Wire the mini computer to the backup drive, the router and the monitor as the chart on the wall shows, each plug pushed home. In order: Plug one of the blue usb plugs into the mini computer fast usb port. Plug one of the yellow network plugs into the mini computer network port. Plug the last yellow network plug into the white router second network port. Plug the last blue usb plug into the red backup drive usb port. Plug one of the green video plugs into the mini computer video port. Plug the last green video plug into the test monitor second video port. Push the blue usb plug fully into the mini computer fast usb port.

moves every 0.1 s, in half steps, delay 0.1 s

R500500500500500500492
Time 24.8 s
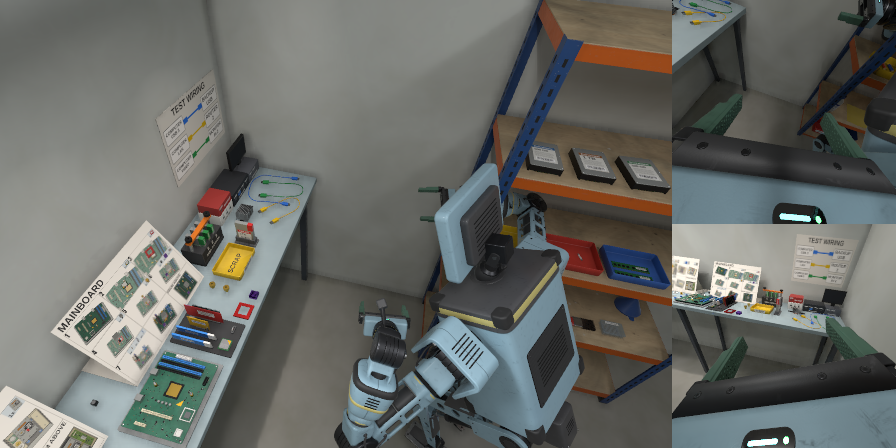C546 R591733499400508505502468595110e715753523 L550740393509550586600498491110e530781314

R506496517498506500500
R513490544496514500483
R528486572492522499500
R542484592486526500479
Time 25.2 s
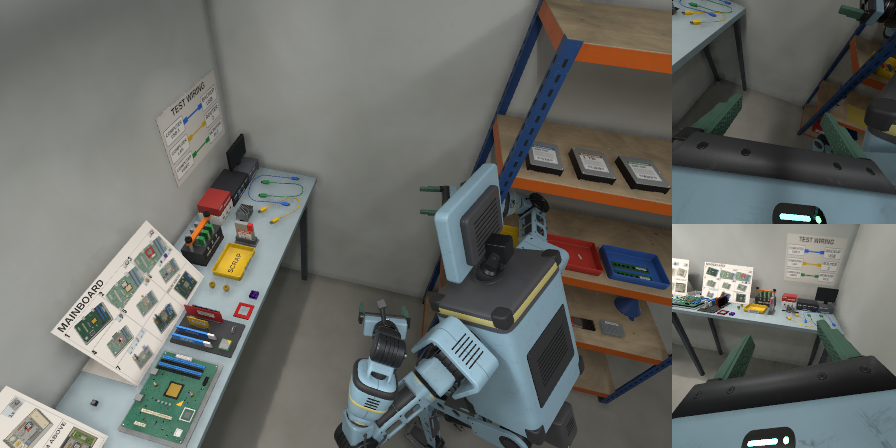C546 R593732506401508511509470595086e717752523 L550740393509550586600498491110e530781314

R558484591480528502500
R573486581473526505479
R587490567467524508500
R594494555462522512490
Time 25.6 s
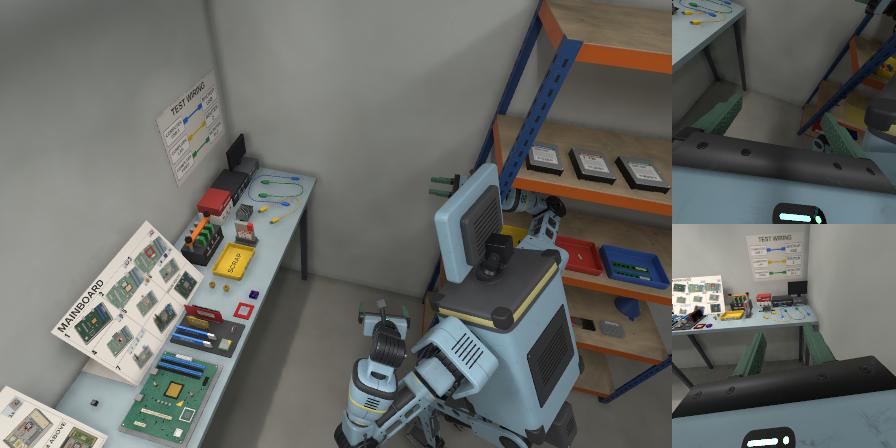C546 R604729522404510528526483595052e730750516 L550740393509550586600498491110e530781314

R595498546462520514500
R593500535462520514497
R589500527460520513500e566484419
R586502520460522513500e556492422
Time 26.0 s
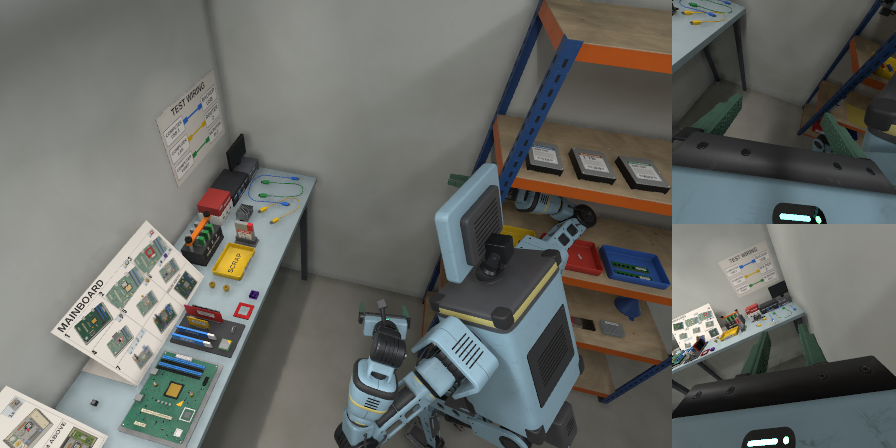C546 R627729533409511541542517589039e749744499 L550740393509550586600498491110e530781314

R575502517466520512500
R557502513475514509500
R533500508485508506500
R514500504494504503500
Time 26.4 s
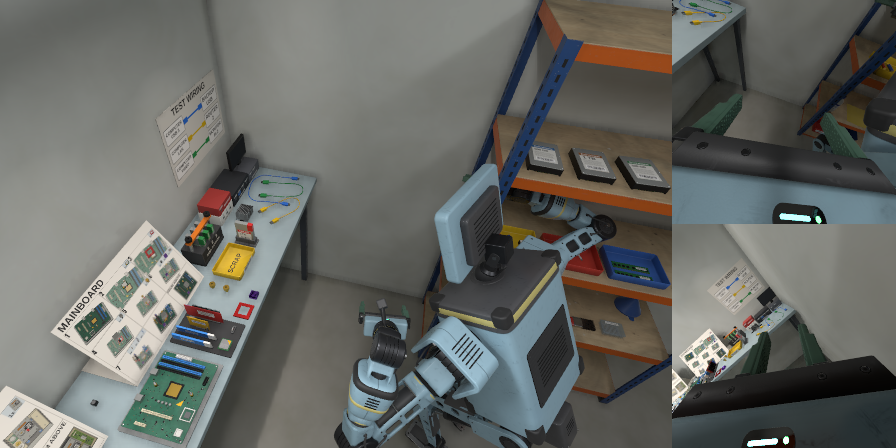C546 R641729536414514549550538577039e759742484 L550739393509550586600498491110e530781314

hold
hold
hold
B497503497
B493507493
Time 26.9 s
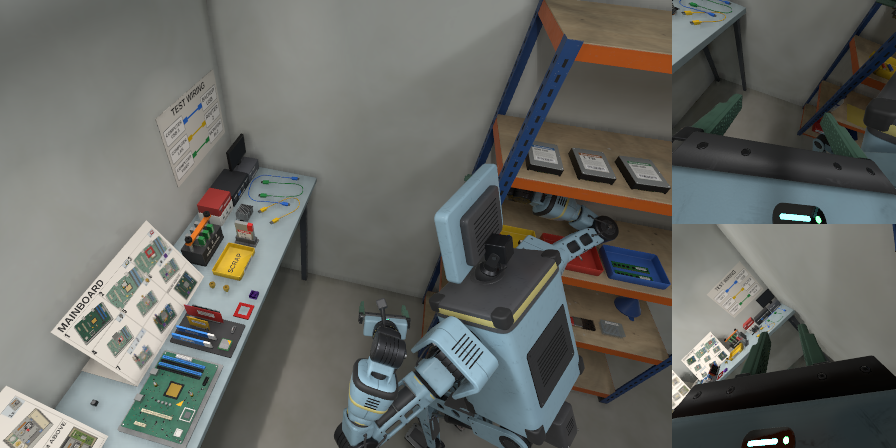C546 R643729537415514550551541575039e760742482 L550740393509550586600498491110e530781314

R500498496 B489512489
B484516485
B480520481
B476524477
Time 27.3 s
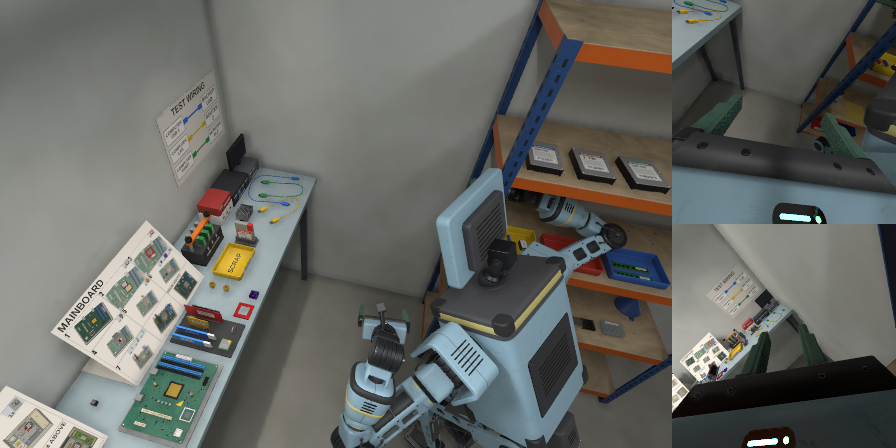C546 R648729529417514553554541573039e762742473 L550740389513550586599498487110e528781311

B473528474
B470532471
B468534468
B466536466
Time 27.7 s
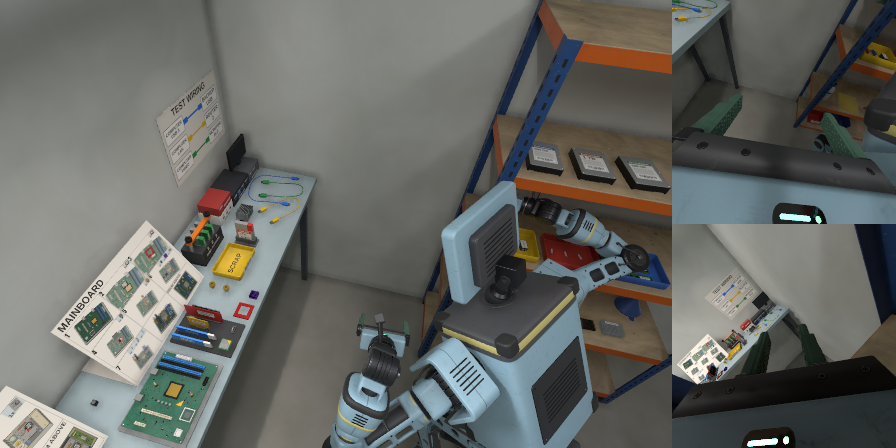C546 R659729512421514560560541569039e768742448 L550740380520550584598498479110e522781305

B465537465
B464539464
B464539464
B464539464
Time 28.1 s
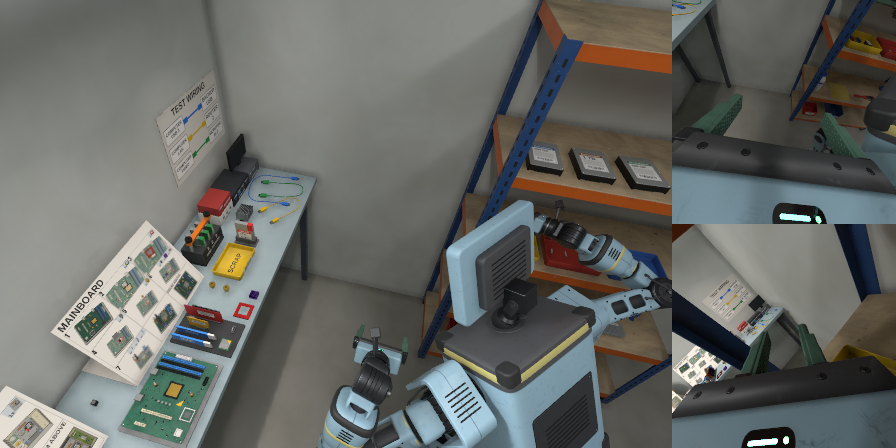C546 R671729488428514568567541562039e772742413 L548739369528550582595498468110e512781298

B464538465
B465536466
B468534468
B470532470
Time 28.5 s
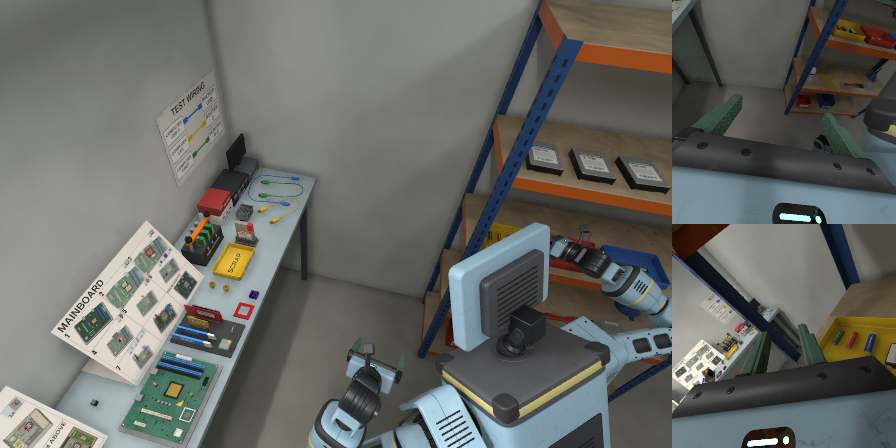C546 R680729463436514575573541555039e773742378 L545739358537550578591498459110e502781291

B473529473
B476526476
B479522479
B483517483
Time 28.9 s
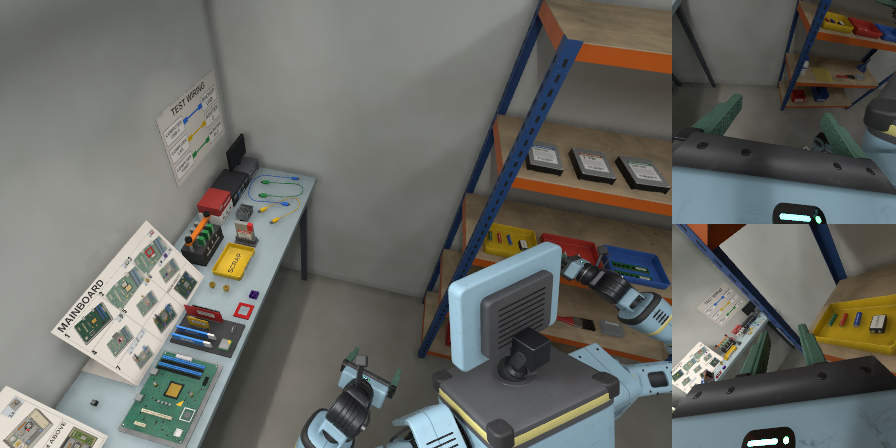C546 R685729445442514580577541549039e771742351 L542739350543550575587498452110e494781286

B487513488
B492508492
B496504497
B502502504
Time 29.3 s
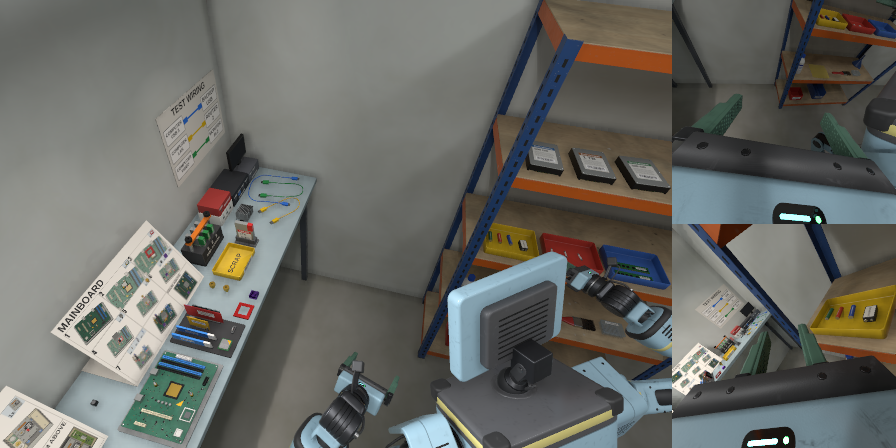C546 R687729436445514582579541546039e769742338 L541740347546550574586498449110e489781284

B508505514
B514511525
B520517536
B526522547
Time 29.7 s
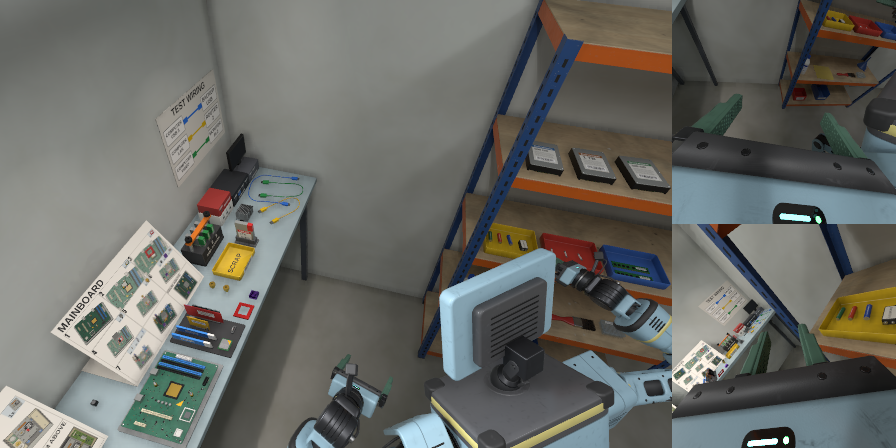C546 R675729442440514579576541550039e764742345 L535739345541550576588498453110e487781281

B531526556
B535529563
B538532569
B541534574
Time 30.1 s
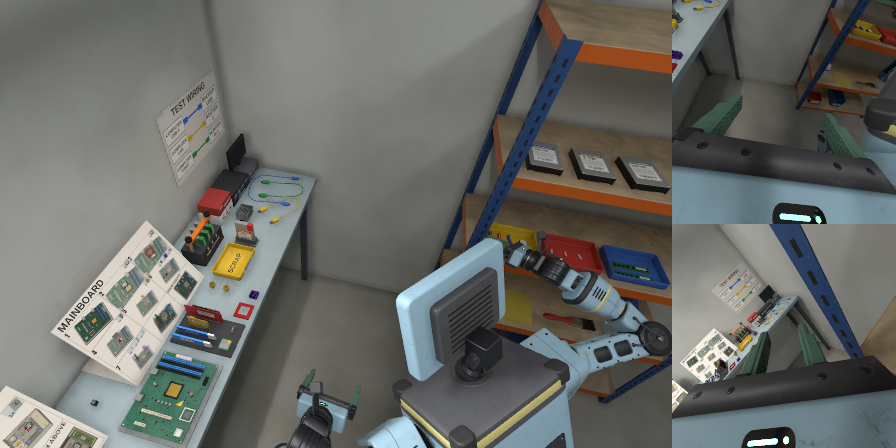C546 R640729455429514569568541561039e740742374 L515739338530550581594498467110e477781266

B542536578
B542537579
B542536578
B541535576
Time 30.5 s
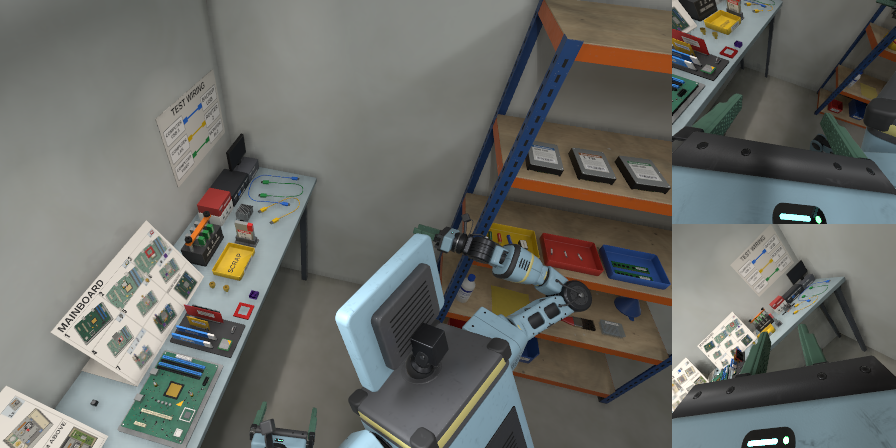C546 R574729464414514549550541576039e698742407 L484740318508550586600498492110e467781242

B539533572
B536530566
B532527559
B528523550
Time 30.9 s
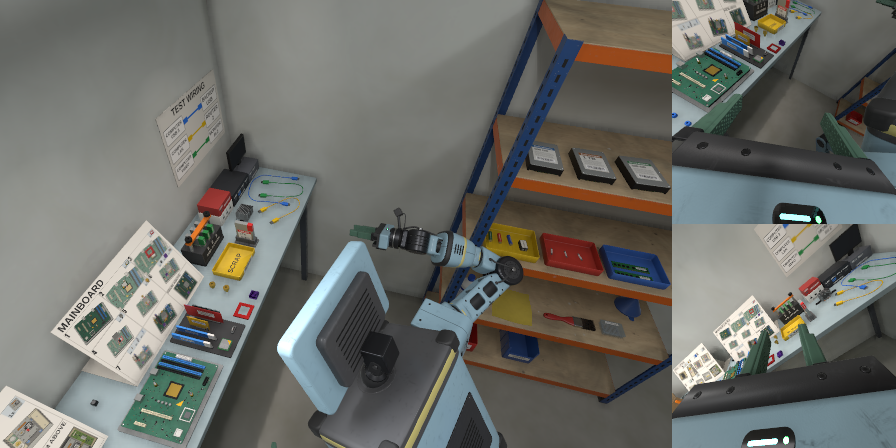C546 R521729458405514529533541585039e653742430 L463740297490550586599498513110e463781218

B523518541
B517513530
B510508519
B504503508
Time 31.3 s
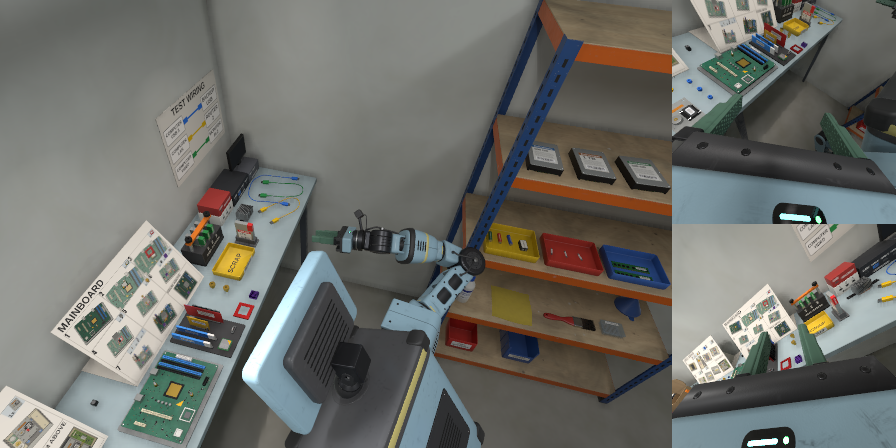C546 R493729450403514519523541588039e624742438 L454740284480550584597497525110e463781203

B502498501
B503495500
B506491501
B509488502
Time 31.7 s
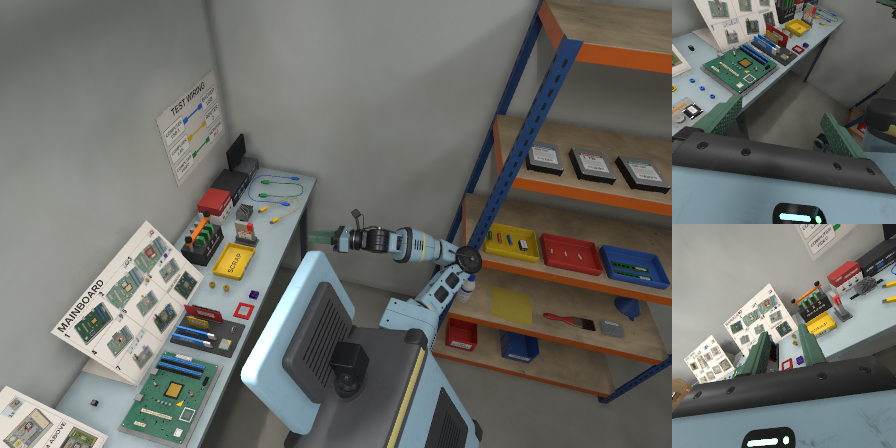C546 R492729451403514518522541588039e621742440 L454739284479550584597498525110e463781203

B512485503
B514482503
B516478503
B518475504
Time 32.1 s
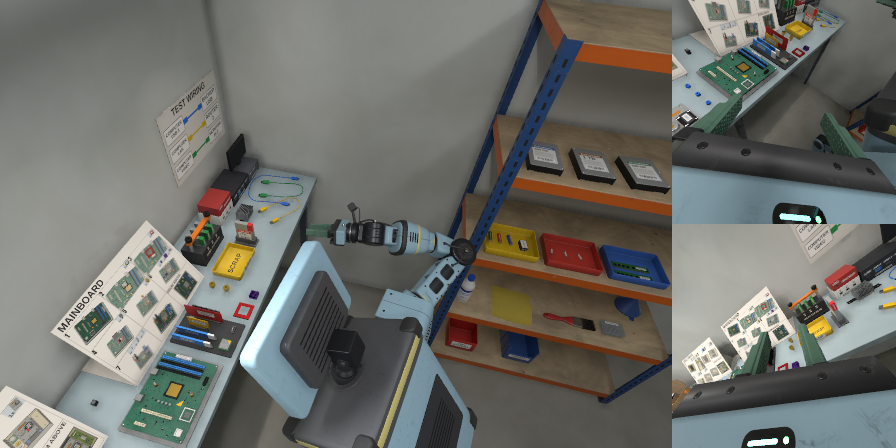C546 R489729459402514517521541589039e618742448 L453740292479550584597498526110e462781210

B520473505
B522470505
B523468505
B525466505
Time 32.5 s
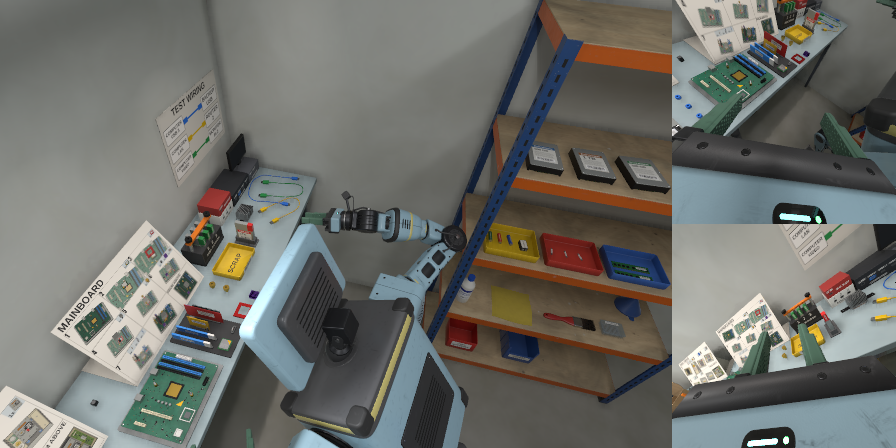C546 R485729473402514516520541589039e614742463 L450740306477550584596498527110e461781223

B526465505
B527463506
B527462506
B528462506
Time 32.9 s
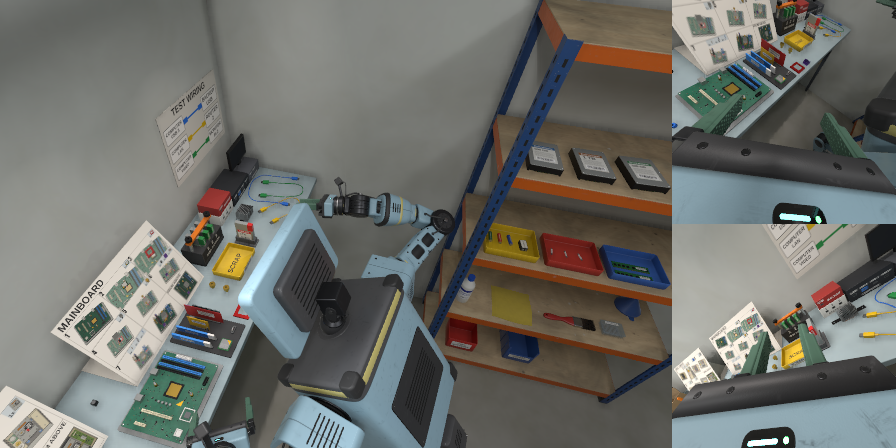C546 R478729491402514514519541589039e608742482 L447740323476550583596498529110e459781240

B528462506
B529461506
B528461506
B528462506
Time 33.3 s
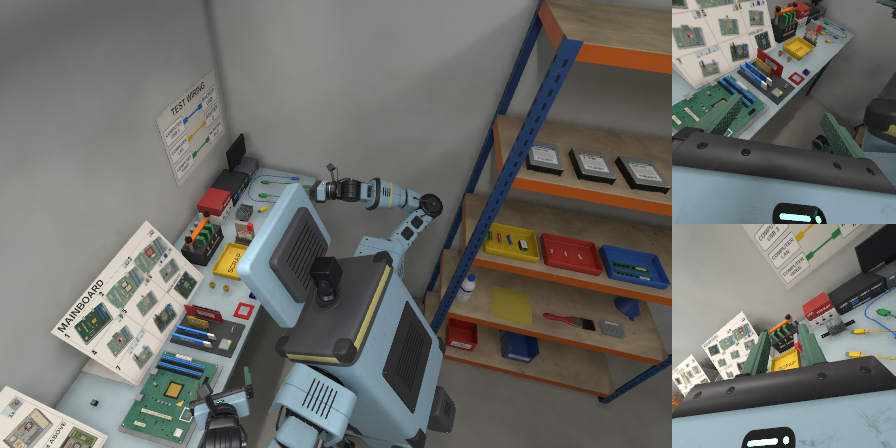C546 R472729510402514512517541589039e601742504 L443740341474550583595498531110e457781259

B527463506
B526464506
B525466505
B524468505
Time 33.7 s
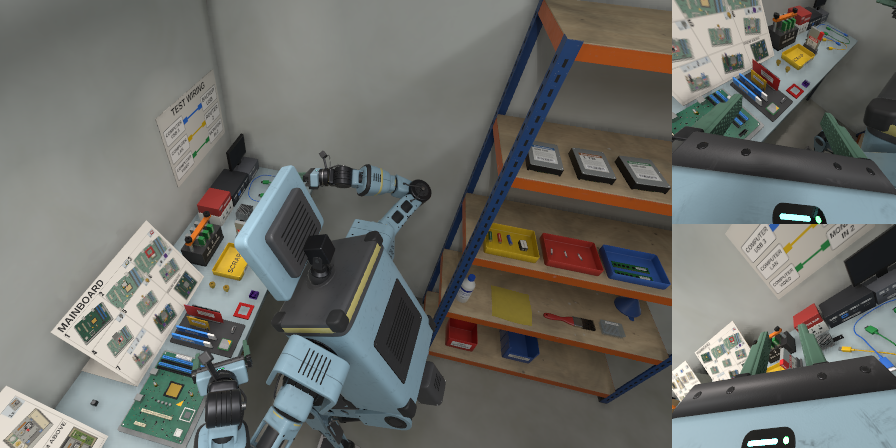C546 R464729528402514511515541590039e594742524 L439740359473550582595498532110e454781277

B522469505
B520472504
B518475504
B516477504
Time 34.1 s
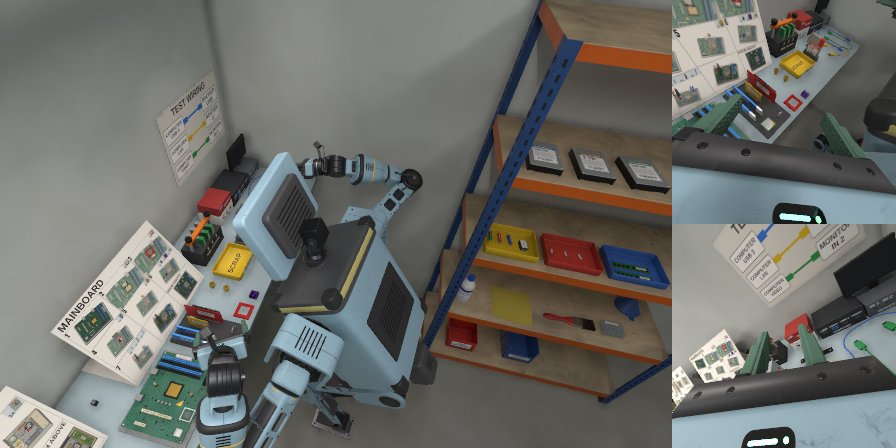C546 R459729543401514509514541590039e588742541 L436739373472550582594498534110e452781292

B514480503
B512484502
B510487502
B507490502
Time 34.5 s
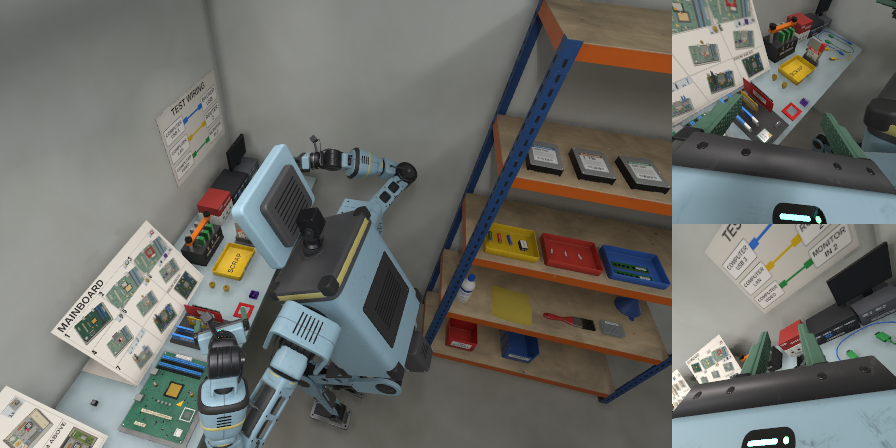C546 R455729552401514508513541590039e584742552 L433739382471550582594498535110e450781301

B505494501
hold
hold
hold
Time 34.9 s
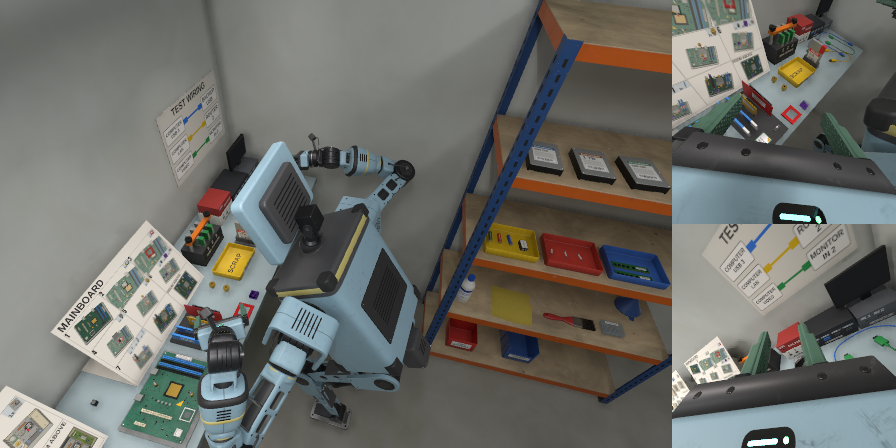C546 R454729554401514508513541590039e583742556 L432740384471550582594498535110e449781304

hold
hold
hold
hold
hold
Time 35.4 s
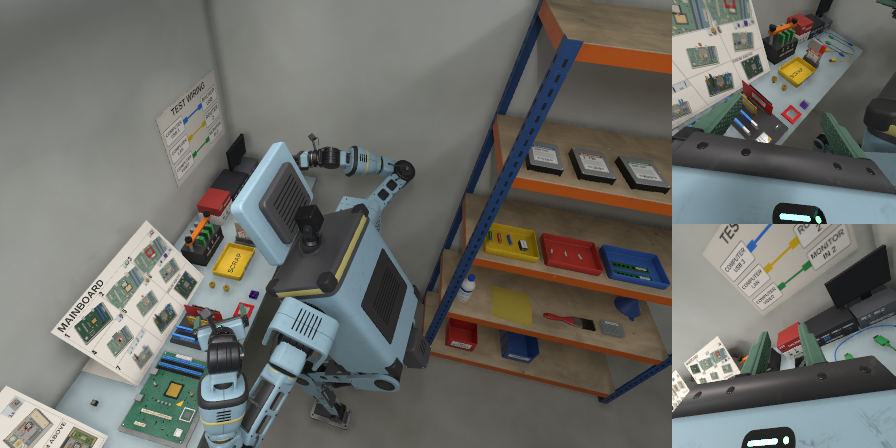C546 R454729554401514508513541590039e583742556 L433740384471550582594498535110e449781304

R500494500e507480495 L500494500
R502482500e509454489 L500484500e502484498
R502472500e512434485 L502472498e504472498
R502460498e510422485 L502462498e504462498
R500452498e508414485 L500452500e505452495
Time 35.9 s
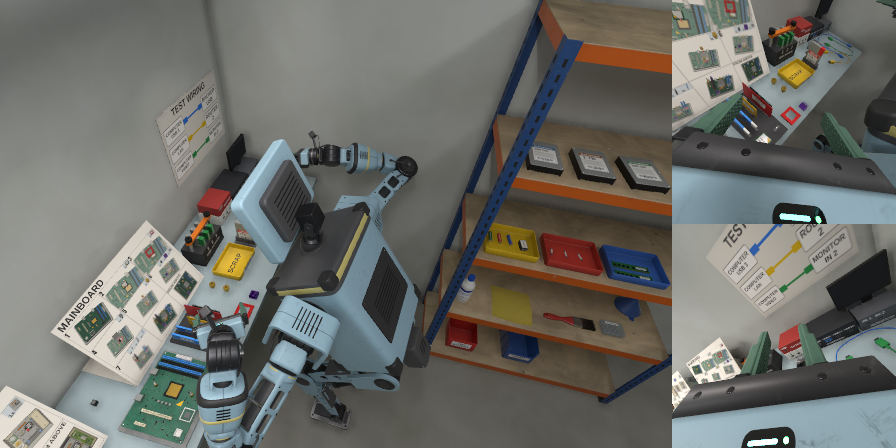C546 R454725554401514508513541590039e584734554 L433736384471550582594498535110e450777304

R500444500e508406481 L500444500500500502500e505442493
R500446500e506412483 L500448500e505444493
R500454500502500502500e504426486 L500454500e504454496
R500454500e503430488 L500454500e502456498
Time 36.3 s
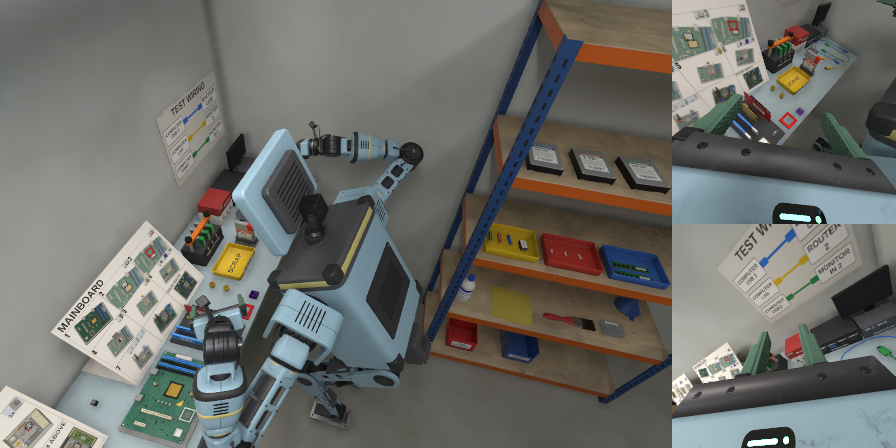C546 R454714554401514508513542590039e586714550 L433725384471550582594499535110e451765303

R500454500500500500500e503432488 L500454500e502454498
R500458500e501442492 L500458500e504460498
R502460500e501446494 L500460500e504462498
R502454500e503440492 L500456500e504456498
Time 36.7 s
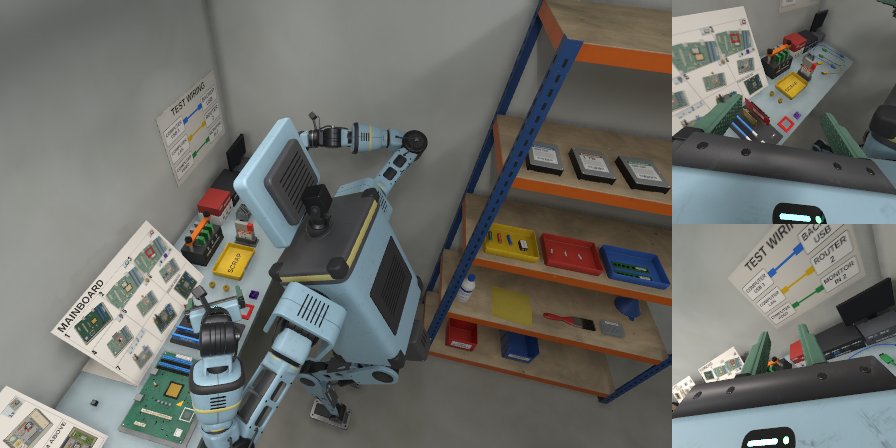C546 R454704554401513508513541590039e586700548 L433715384471550582594499535110e451755302

R500454500e501440494 L500456500e504456498
R500456500e500442496 L500456500e504456498
R500458500e500446498 L500456500e504458500
R500458500e500448500 L500456500e504458500
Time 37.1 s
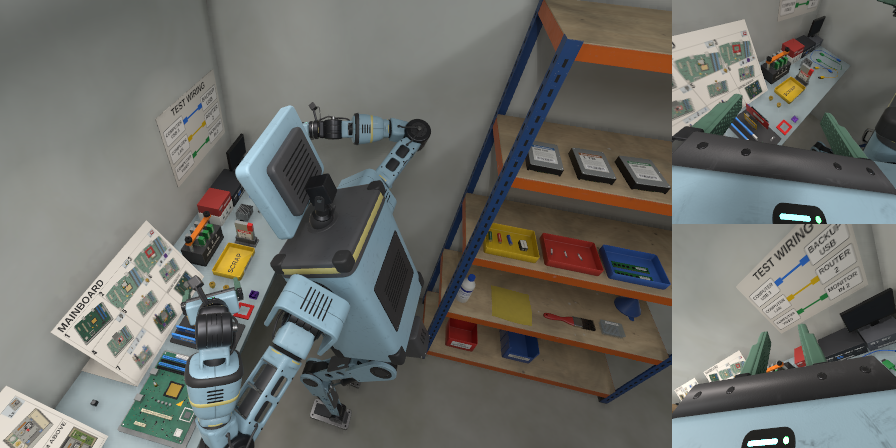C546 R454694554401513508513541590039e587687547 L433705384471550582594498535110e452746302

R500460500e500448500 L500460500e506460501
R500462500e500450502 L500464500e508464501
R498472500500500498500e499460510 L500470500e509472505
R496486502e497470512 L498482502500500498500e507484507
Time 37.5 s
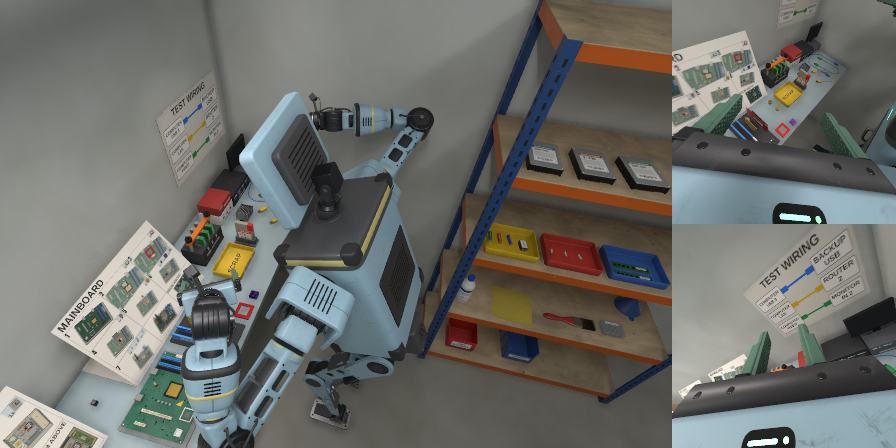C546 R454685554401513508513541590039e587676547 L433696384471550582594499535110e453737302

R496500504e496482504 L496496502e504494502
Re498492498 L498502502e502500498
Le500498498
R502494498500500500500
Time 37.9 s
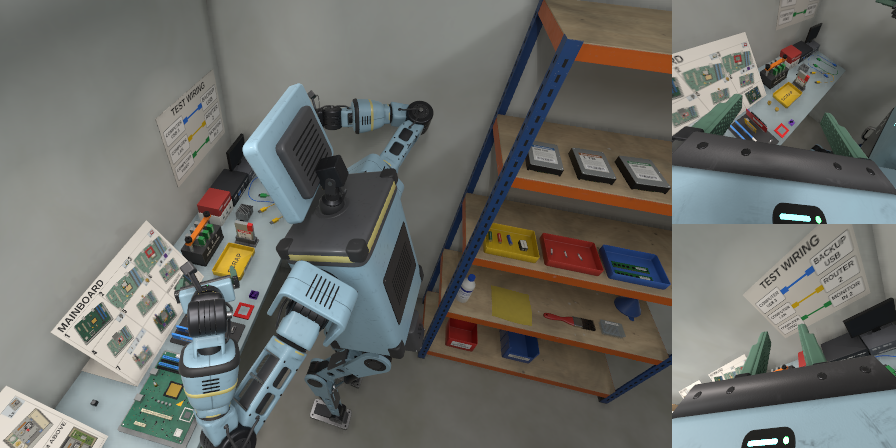C546 R453685554401514508513541590039e585672548 L432695384471550582594497534110e454735303

hold
R500502502
R501518508498502500500
R500540516494504499500
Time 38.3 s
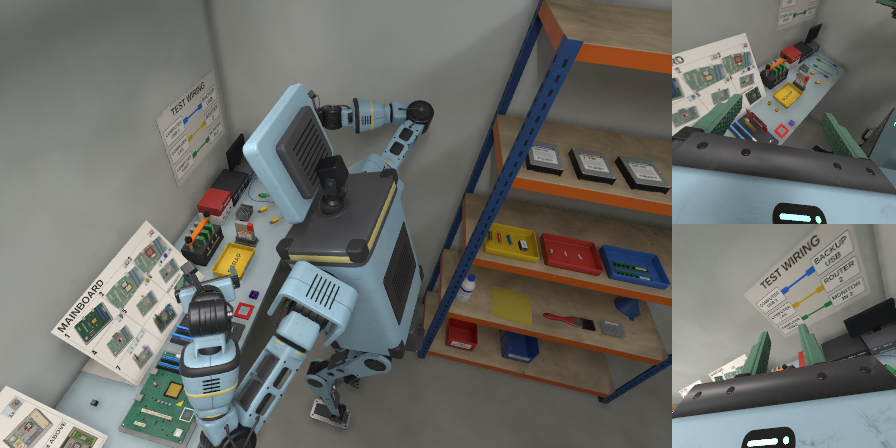C546 R454684554401514508513541590039e586672548 L433695384471550582594498535110e454735303

R495568522492506501500
R491586525490506501500
R484592514490504499500
R476592499490504499500
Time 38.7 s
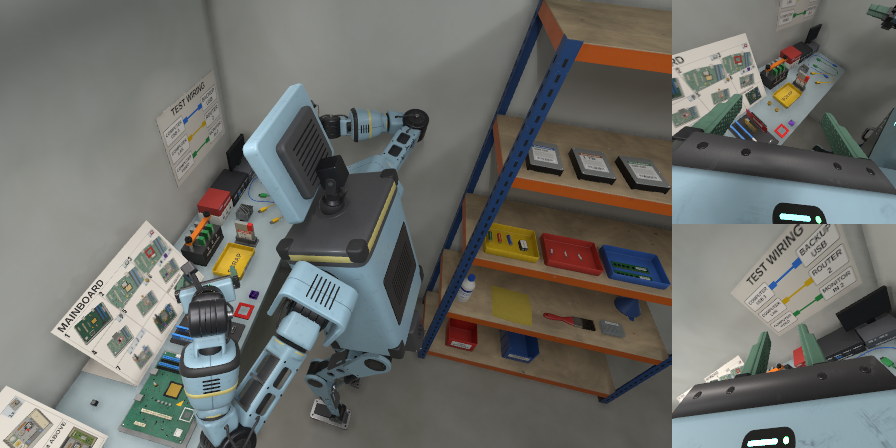C546 R453698558402514511516546587039e585685555 L433695384471550582594498535110e454735303

R464596480490504497500
R453600468491502493500
R446604465493504487500
R443604467496506481497
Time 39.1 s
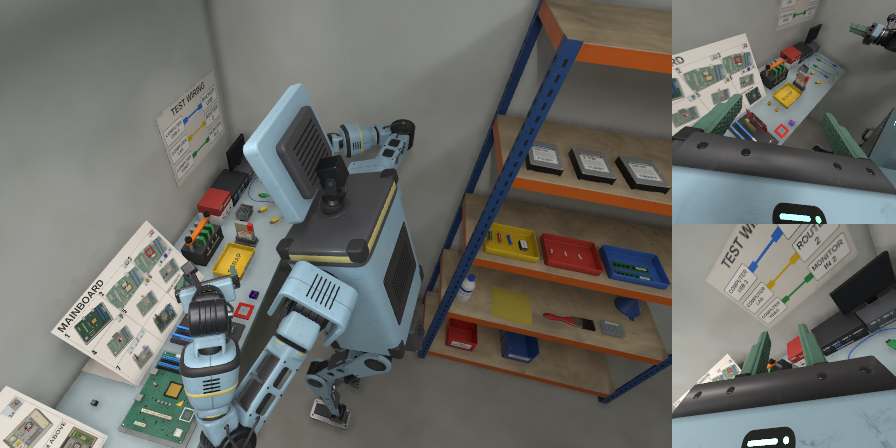C546 R446718555402517512519552583039e575699562 L433694384471550582594498535110e454735303

R450604480500510470500
R458604495505512458500
R473600507508510451500e422536513
R488596513506508446500e433522508
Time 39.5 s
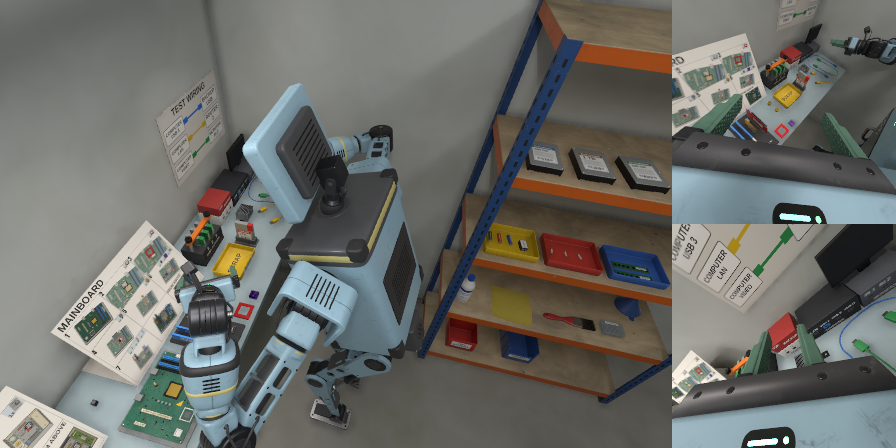C546 R435741550409537518535546581036e556710569 L433694384471550582594498535110e454735303

R502590516507504440500e437516505
R512586516505500438500e439512503
R521580513502496436500
R529572509498490435500
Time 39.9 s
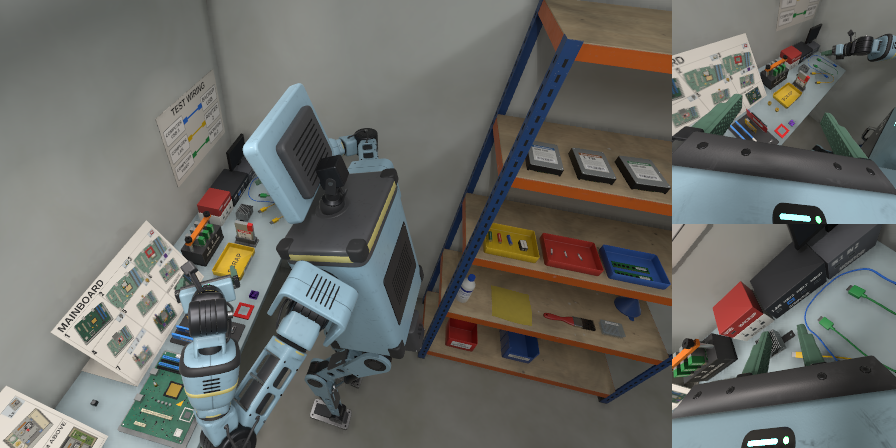C546 R435761554433571524553522582036e543714570 L433695384471550582594498535110e454735303

R534562506491486437500
R536552502487484438500
R538542499483480440500
R538534499481478439500
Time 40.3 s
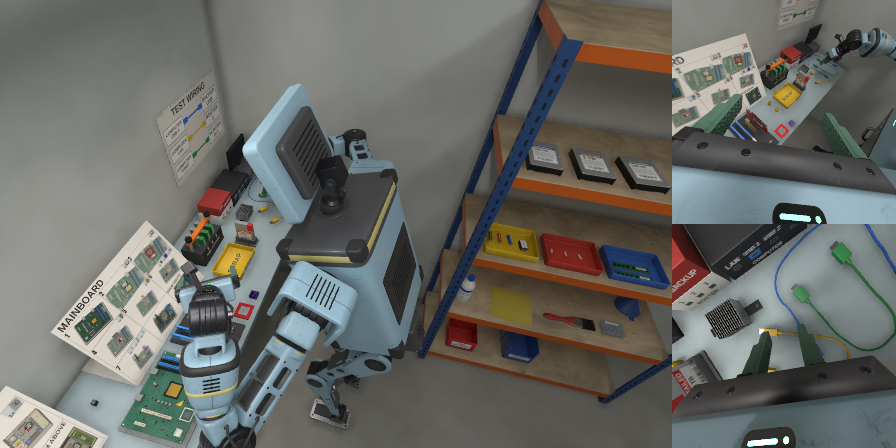C546 R442775555472595515550501586036e531716570 L433694384471550582594498535110e454735302

R538526502479478441500
R538520504476480445500
R537514512476482447500
R534506516478486451500e442504481
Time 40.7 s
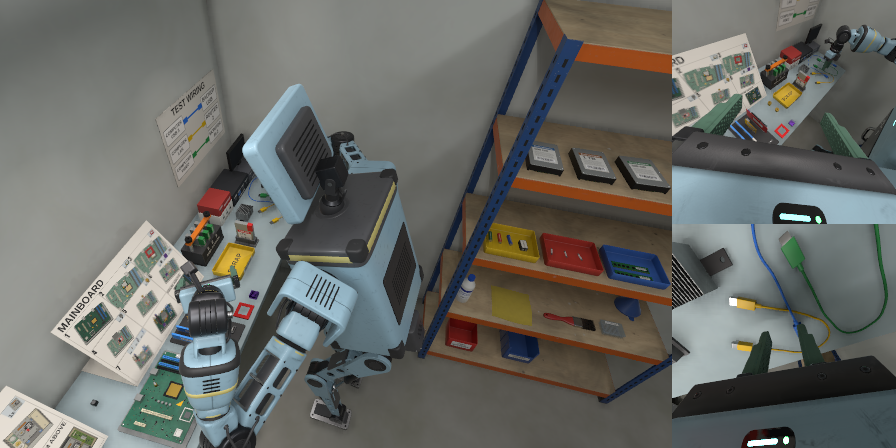C546 R450781556514599498535497594036e519718567 L433694384471550582594498535110e454735302

R526502515484490462500e456500483
R517500512491494477500
R509500507495496487500
R504500502
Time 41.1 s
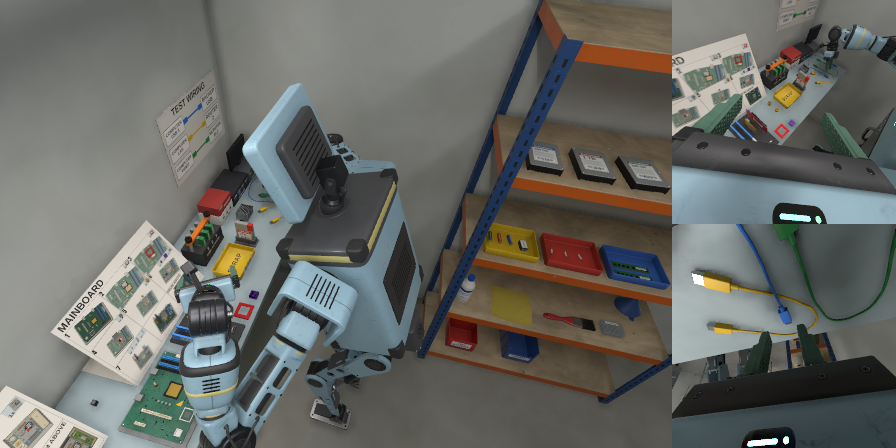C546 R456782559542590488527500596036e509719564 L433694384471550582594498535110e454735303

hold
hold
hold
R510518497500492500494
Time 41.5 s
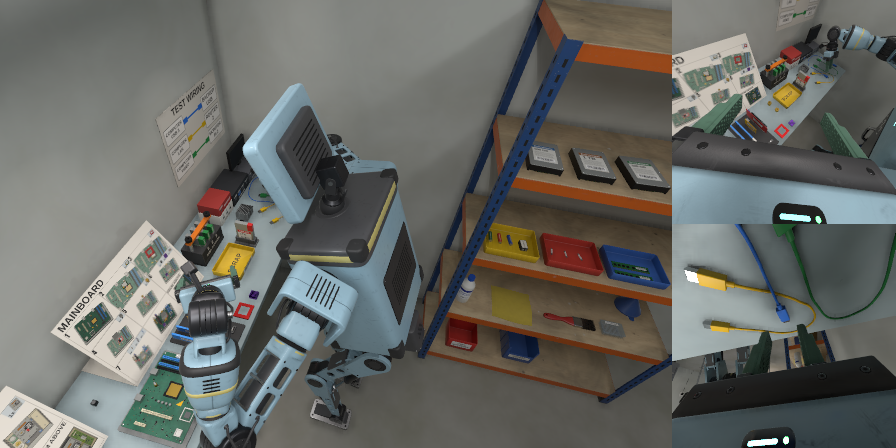C546 R457782559544589488526500597036e508719563 L433694384471550582594498535110e454735303

R519536494500486500500
R521546494500486500500
R515546494500488500500 L500500500
R510540497500492500500
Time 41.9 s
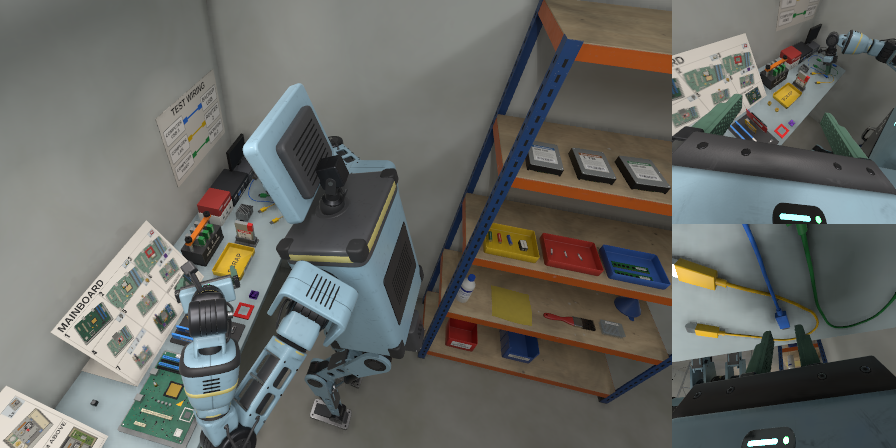C546 R460789558545589491518500598030e510721564 L433694384471550582594498535110e454735303

R504530498
R500516500
hold
hold
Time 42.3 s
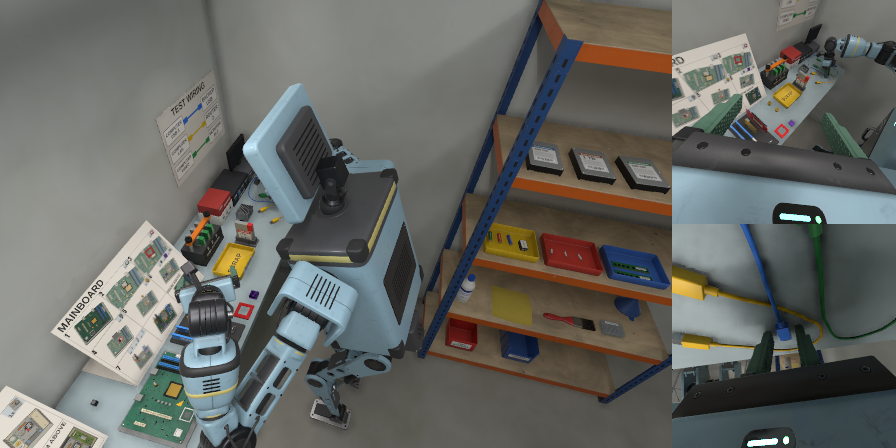C546 R461794557546589493515500599030e510724563 L433694384471550582594498535110e454735303

R500502500500500500469
hold
hold
hold
hold
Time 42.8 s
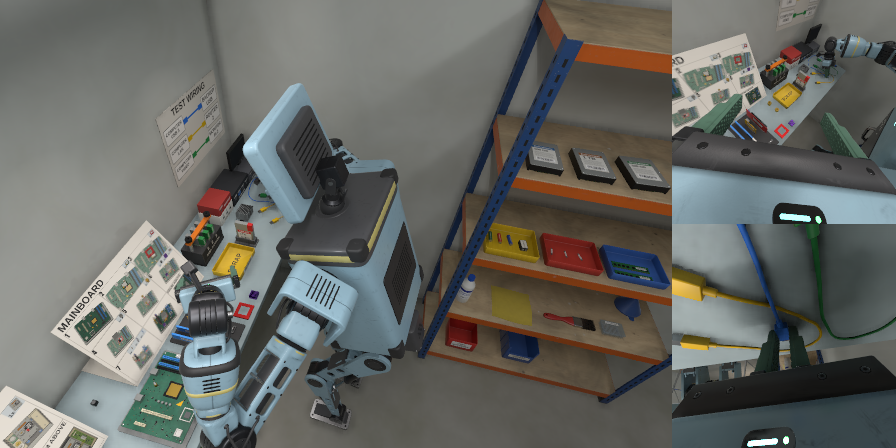C546 R461794558546589493515500599015e510724563 L433694384471550582594498535110e454735303

hold
R500482498500502502500
R498456500500506504500
R493426507501522508500
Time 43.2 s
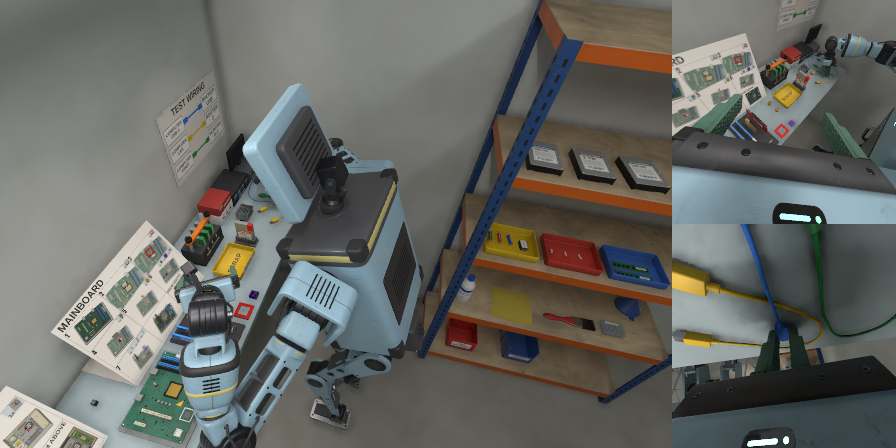C546 R461792557545589492516500599015e511723563 L432695384471550582594498535110e454735303

R490410513503538510500e528458517
R488404519506554515500
R485404522508564517500
R483404524510566517500
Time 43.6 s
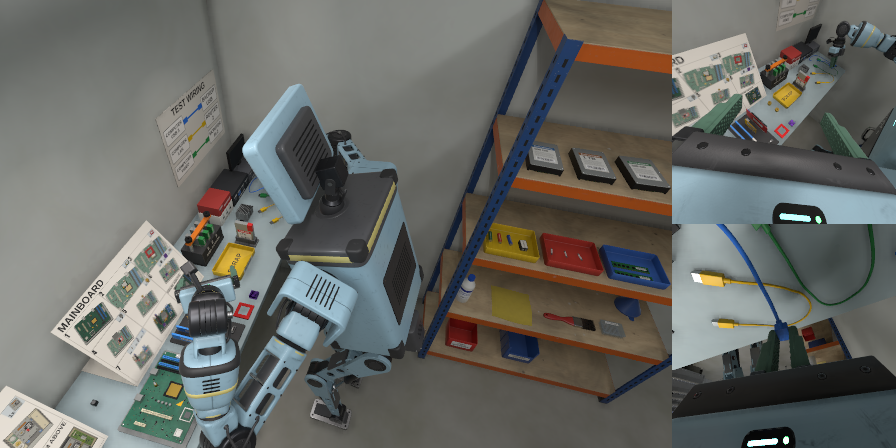C546 R458773561532594484547499589015e517716567 L433695384471550582594498535110e454735303

R483408522510566515500
R487410521509568509500
R494412519504570502500
R498414520498572500500e512468503
